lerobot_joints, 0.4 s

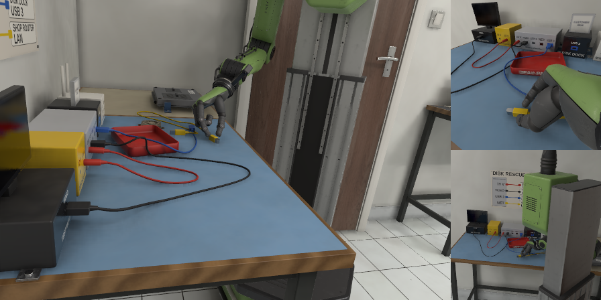R joints -31 12 114 -32 62, 367 -195 23, 39 43 -81, 78 -63 4, 6, tips 15 31 124, 15 61 125, 6 43 74, -10 40 66. Torso joints 772. Base. Camera 1132 177 268, -87 -37 -33, -42 90 10
{"j1.pos": -30.7, "j2.pos": 12.5, "j3.pos": 113.9, "j4.pos": -32.2, "j5.pos": 62.1, "grip.pos": 7, "thumb_x.pos": 15.2, "thumb_y.pos": 30.8, "thumb_z.pos": 123.8, "index_x.pos": 15.4, "index_y.pos": 61.3, "index_z.pos": 125.3, "middle_x.pos": 5.9, "middle_y.pos": 43.2, "middle_z.pos": 74.3, "ring_x.pos": -9.9, "ring_y.pos": 40.4, "ring_z.pos": 65.9, "t1.pos": 771.6, "forward.pos": 0.0, "left.pos": 0.0, "turn_left.pos": 0.0}

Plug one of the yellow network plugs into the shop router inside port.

{"j1.pos": -25.7, "j2.pos": 12.2, "j3.pos": 117.6, "j4.pos": -49.5, "j5.pos": 58.0, "grip.pos": 2, "thumb_x.pos": 15.8, "thumb_y.pos": 34.3, "thumb_z.pos": 123.6, "index_x.pos": 16.2, "index_y.pos": 57.3, "index_z.pos": 124.6, "middle_x.pos": 6.2, "middle_y.pos": 43.6, "middle_z.pos": 72.6, "ring_x.pos": -9.9, "ring_y.pos": 40.4, "ring_z.pos": 64.3, "t1.pos": 771.6, "forward.pos": 0.0, "left.pos": 0.0, "turn_left.pos": 0.0}
